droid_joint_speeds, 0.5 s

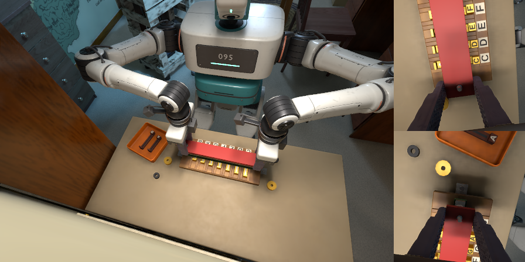R joints 106 28 -91 105 -75 92 -13, 410 -82 89, 0 0 -100, -100 0 0, 45. L joints 113 42 -100 110 -72 90 -23, 411 165 90, 0 0 -100, -100 0 0, 45. Torso joints 249. Base. Camera 704 79 715, -49 -19 -85, -25 97 -7

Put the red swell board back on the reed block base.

[-0.03, 0.00, -0.02, 0.02, -0.03, -0.03, 0.01, 0.72, -0.03, 0.00, -0.02, 0.01, -0.03, -0.03, 0.01, 0.72, 0.000, 0.000, 0.000, 0.000]
